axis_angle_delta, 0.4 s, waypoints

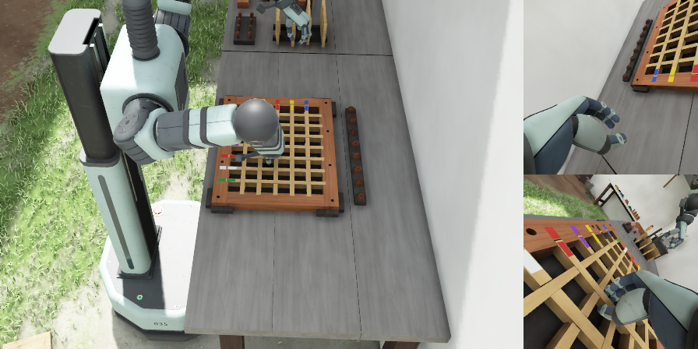R 355 -3 23, 4 7 -100, -2 100 7, 7, tips 12 30 104, 20 49 104, 4 49 105, -9 36 46. L 431 404 152, 0 1 -100, -90 43 0, 18, tips 12 -24 104, 20 -55 105, 5 -55 105, -8 -34 55. Base. Camera 369 -1045 1160, -2 65 -76, 100 4 1

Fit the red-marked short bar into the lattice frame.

right position: 0.0 0.0 -0.3; rotation: 0.00 1.00 0.07 0.1; gripper: 0.9; thumb: 0.0 -0.1 0.0; index: 0.0 0.1 0.0; middle: 0.0 0.1 0.0; ring: 0.0 0.0 0.0
left position: 5.7 -6.1 0.0; rotation: 0.00 0.05 -1.00 4.7; gripper: 3.2; thumb: 0.0 0.7 0.0; index: 0.0 -0.7 0.0; middle: 0.0 -0.7 0.0; ring: 0.0 0.0 0.0
base: 0.0 0.0 0.0
